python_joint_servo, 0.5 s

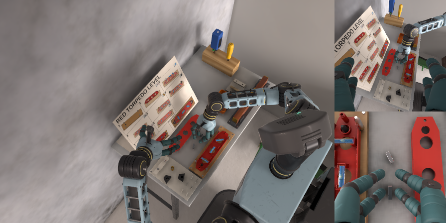R joints 18 47 -44 105 65 -68 37, 396 -145 826, 1 43 -90, 100 -1 0, 15, tips 19 -16 131, 19 16 131, -19 15 131, -19 -16 131. L joints 40 37 -17 122 -91 90 -103, 435 82 1181, 17 -76 -63, -96 -28 9, 112, tips 19 66 131, 19 -66 131, -19 -66 131, -19 66 131. Torso joints 769. Base. Camera 114 412 2204, 31 -37 -88, -80 -60 -3
right.servo_j([0.306, 0.816, -0.770, 1.838, 1.142, -1.195, 0.645])
right.gripper.move(0.015)
right.move_thumb(0.019, -0.016, 0.131)
right.move_index(0.019, 0.016, 0.131)
right.move_middle(-0.019, 0.015, 0.131)
right.move_ring(-0.019, -0.016, 0.131)
left.servo_j([0.702, 0.638, -0.288, 2.126, -1.592, 1.579, -1.790])
left.gripper.move(0.112)
left.move_thumb(0.019, 0.066, 0.131)
left.move_index(0.019, -0.066, 0.131)
left.move_middle(-0.019, -0.066, 0.131)
left.move_ring(-0.019, 0.066, 0.131)
torso.move(0.769)
base.move(0.000, 0.000, 0.000)

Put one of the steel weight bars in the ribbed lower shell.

right.servo_j([0.302, 0.817, -0.767, 1.838, 1.145, -1.186, 0.639])
right.gripper.move(0.002)
right.move_thumb(0.019, -0.008, 0.131)
right.move_index(0.019, 0.009, 0.131)
right.move_middle(-0.019, 0.007, 0.131)
right.move_ring(-0.019, -0.008, 0.131)
